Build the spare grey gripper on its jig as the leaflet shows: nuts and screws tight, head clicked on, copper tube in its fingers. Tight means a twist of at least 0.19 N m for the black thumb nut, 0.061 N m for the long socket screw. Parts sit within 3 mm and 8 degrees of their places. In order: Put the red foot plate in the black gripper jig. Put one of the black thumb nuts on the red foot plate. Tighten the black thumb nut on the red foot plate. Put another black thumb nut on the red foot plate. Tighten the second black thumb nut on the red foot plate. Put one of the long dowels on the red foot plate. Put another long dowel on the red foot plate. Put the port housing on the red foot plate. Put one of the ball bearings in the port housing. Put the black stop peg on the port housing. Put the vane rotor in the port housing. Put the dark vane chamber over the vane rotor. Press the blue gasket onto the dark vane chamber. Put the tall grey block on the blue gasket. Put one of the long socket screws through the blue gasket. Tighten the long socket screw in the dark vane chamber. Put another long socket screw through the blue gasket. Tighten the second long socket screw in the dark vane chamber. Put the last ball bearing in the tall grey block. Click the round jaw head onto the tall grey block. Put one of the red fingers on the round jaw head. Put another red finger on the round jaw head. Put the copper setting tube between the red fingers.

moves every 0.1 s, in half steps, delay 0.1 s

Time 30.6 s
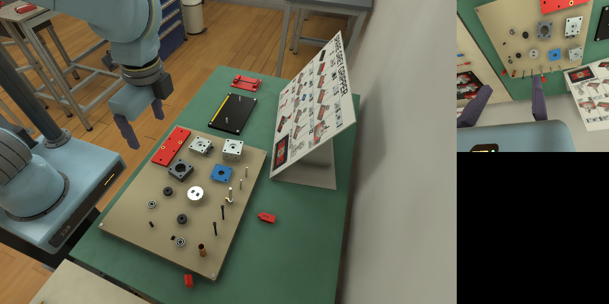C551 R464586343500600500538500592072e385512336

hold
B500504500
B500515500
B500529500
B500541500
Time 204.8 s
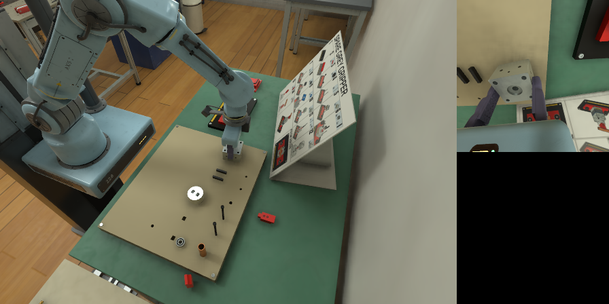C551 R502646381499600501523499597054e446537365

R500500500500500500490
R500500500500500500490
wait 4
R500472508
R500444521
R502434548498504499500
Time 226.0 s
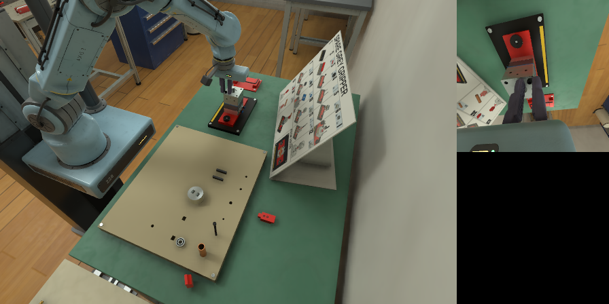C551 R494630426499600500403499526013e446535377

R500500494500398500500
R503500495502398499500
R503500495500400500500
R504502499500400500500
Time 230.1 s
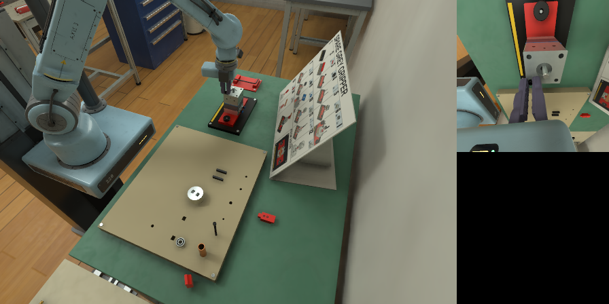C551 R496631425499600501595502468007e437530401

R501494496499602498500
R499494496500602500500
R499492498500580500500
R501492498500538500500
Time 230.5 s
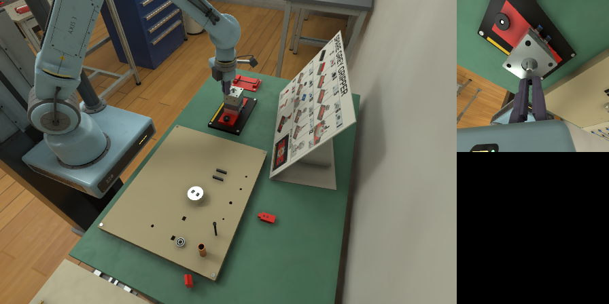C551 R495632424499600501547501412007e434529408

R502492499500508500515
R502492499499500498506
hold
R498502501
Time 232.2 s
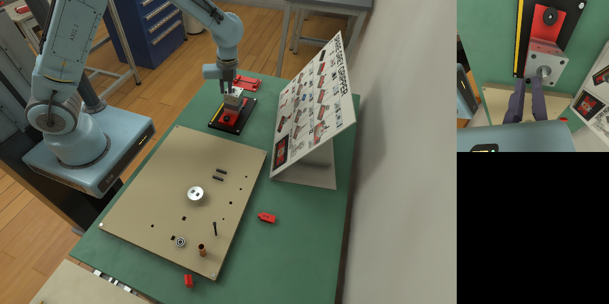C551 R497631425499600501599500514013e437530399

R497502505501400502500
R497502503500398500500
R497500503500398500500e512504469
R495500504500398500500
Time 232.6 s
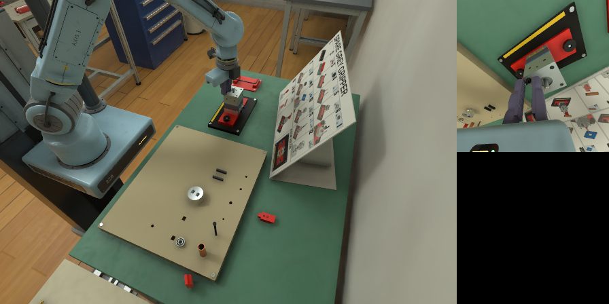C551 R496631426499600501561500579013e440531394

R494500502500398500500
R492502502500398500500
R494500500500398500500
R495500497500398500500
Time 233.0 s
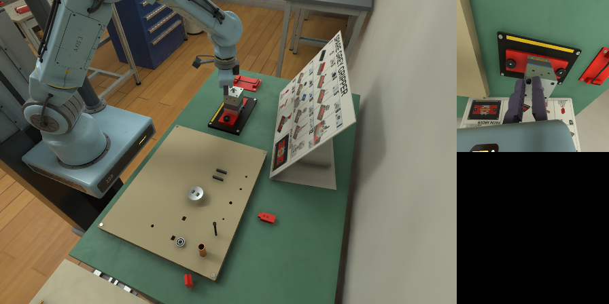C551 R495631427499600500487500599013e442532387

R495500497500400500500e511510467
R495502497500396500500
R497502497500396500500
R497500497500398500500
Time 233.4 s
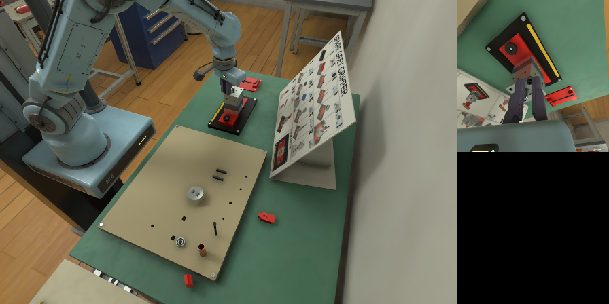C551 R494631426499600500421499562013e444534381

R498500494500398500500
R500502494502400499500
R500500494502396499500
R500500494500398500500e515518466
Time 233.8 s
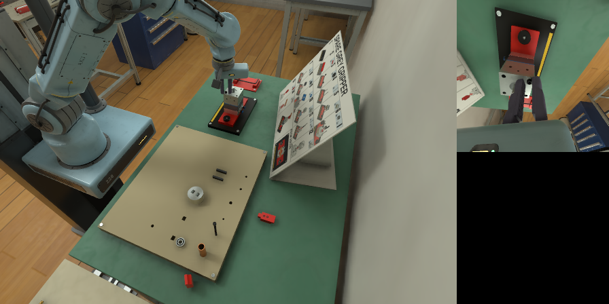C551 R494631425500600500401500488013e447536375

R503500495500398500500
R503502497501398502500
R504502501500398500500
R504500501502422499500
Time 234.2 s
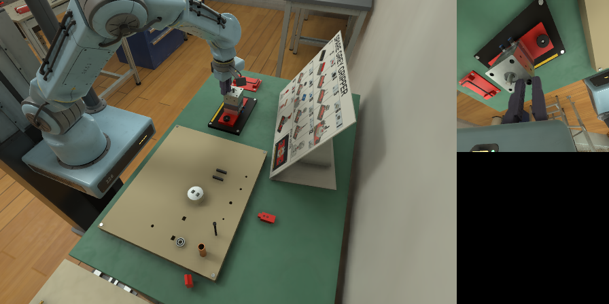C551 R494631424500600500438500421013e450540368

R502500499500464500500
R502500499500492500500
R501500502
hold
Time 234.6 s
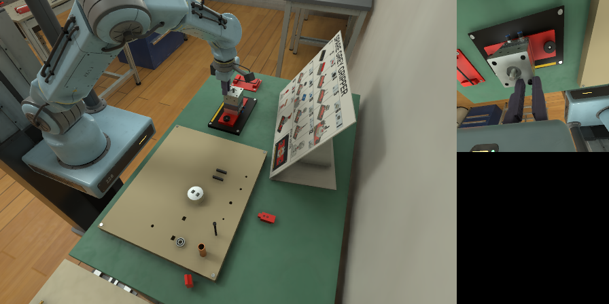C551 R495631424500600501461501408013e451542366

R500500500500502500487
hold
R500500500500500500500
hold
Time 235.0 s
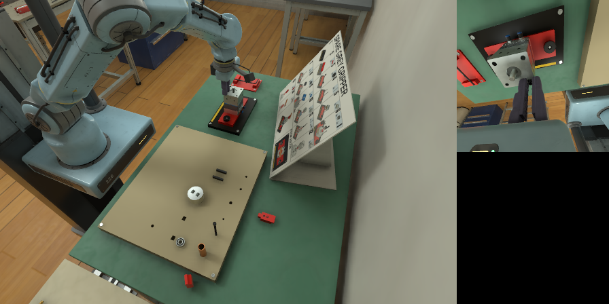C551 R495631424500600501460501408008e451542366

hold
hold
R498500501500524500500
R499500502500564500500
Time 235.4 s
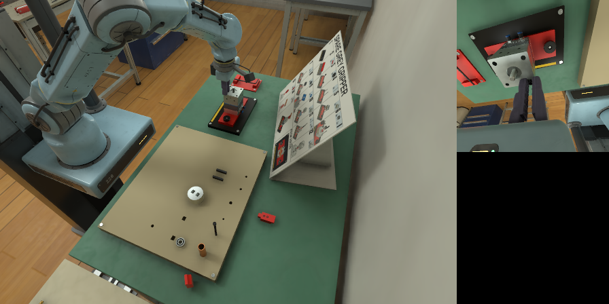C551 R495631424500600501458501409007e451542366

R499500502500592500500e491488519
R499500502500600500500
R499500504498602501500
R499498504498602501500
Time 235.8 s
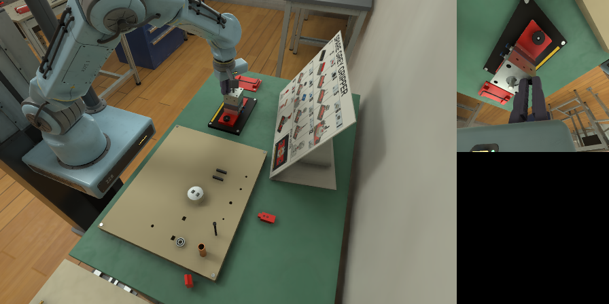C551 R494631425500600501410500457007e449539370

R501498504500602500500
R501498504500600500500
R503498503498602499500e491488526
R503498503498600499500
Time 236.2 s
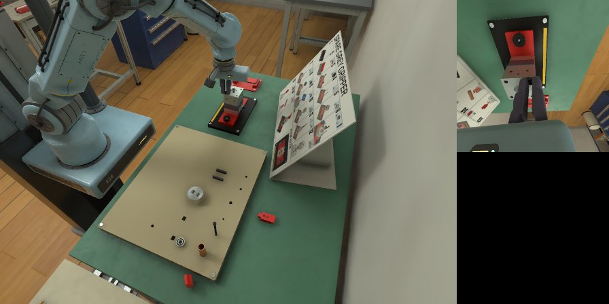C551 R494631425499600500406499533007e446535376

R503498503500602500500
R505498503500602500500
R505496503500602500500
R504496501500602500500
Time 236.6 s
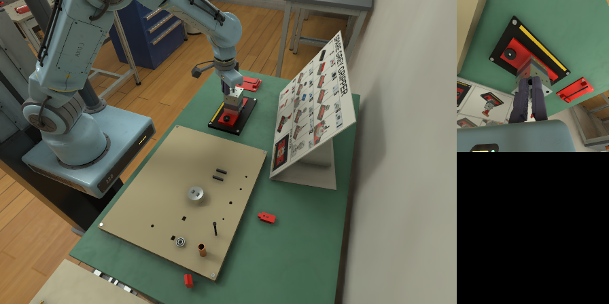C551 R495631426499600500456499590007e444533382

R506496500500600500500
R506496500498602501500
R506496498498602501500
R506496498499602498500
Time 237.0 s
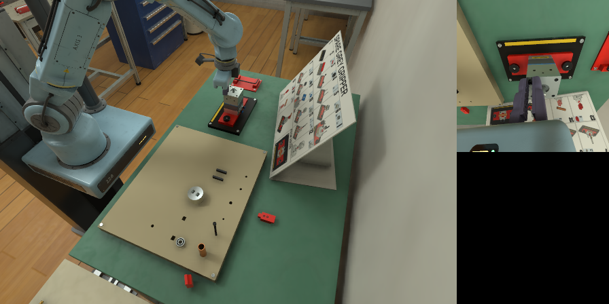C551 R495631426498600500532500595007e442531389

R506496498499602498500
R505494496500602500500e489496520
R503494497500604500500
R503494497500604500500
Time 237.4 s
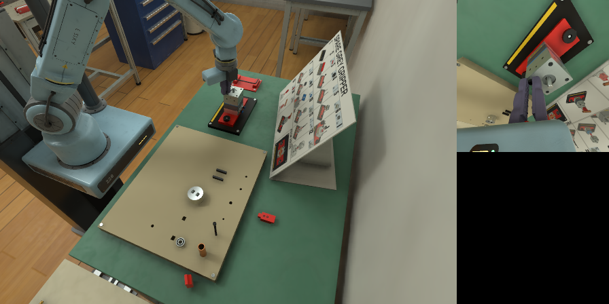C551 R496631426499600501589501545007e439530395

R503494497500602500500
R503494497500600500500
R501494496499604498500
R501494496499602498500
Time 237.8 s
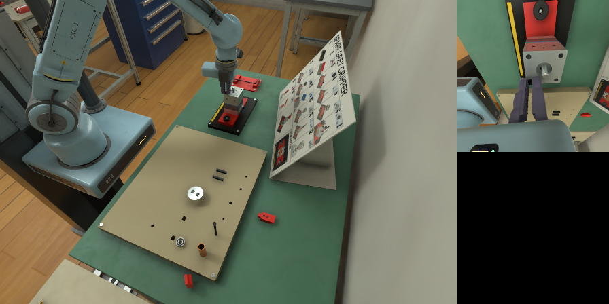C551 R496631425498600501595502468007e437530401

R501494498500602500500
R499492498500602500500e488496522
R501492498501578498500
R502492499501536498500
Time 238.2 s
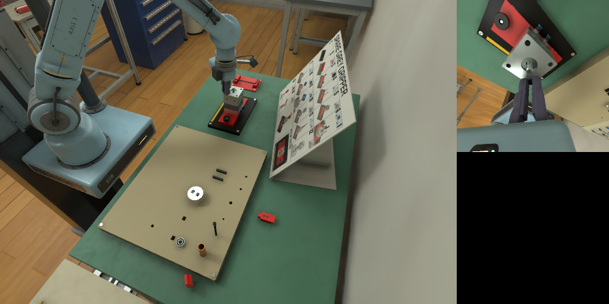C551 R495632424499600501547501412007e434529407

R502492499500508500515
R502494499500500500506
R500496500
hold
